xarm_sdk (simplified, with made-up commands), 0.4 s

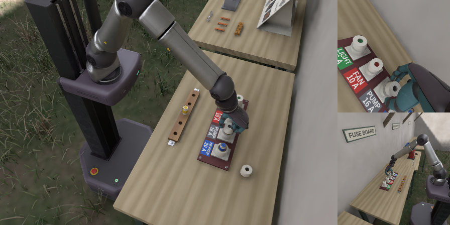R 600 -36 70, -19 -8 -98, 92 32 -21, 44, tips 15 17 124, 24 76 125, 6 76 125, -10 40 66, -22 39 60. Base. Camera 583 -614 848, -22 57 -79, 93 37 0
arm.set_servo_cartesian([599.9, -36.1, 69.9, -167.9, 0.6, 109.3])
arm.set_gripper_position(385)
arm.move_thumb(15.2, 17.4, 124.3)
arm.move_index(24.0, 76.1, 124.9)
arm.move_middle(5.9, 75.7, 125.1)
arm.move_ring(-9.6, 40.5, 65.6)
arm.move_little(-21.6, 39.0, 59.7)
base.move(0.0, 0.0, 0.0)

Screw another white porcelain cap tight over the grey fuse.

arm.set_servo_cartesian([602.0, -36.5, 73.4, -168.8, -0.1, 172.8])
arm.set_gripper_position(388)
arm.move_thumb(15.3, 17.3, 124.3)
arm.move_index(24.0, 76.2, 124.8)
arm.move_middle(5.9, 75.4, 125.1)
arm.move_ring(-9.6, 40.6, 65.7)
arm.move_little(-21.4, 39.1, 59.8)
base.move(0.0, 0.1, 0.0)
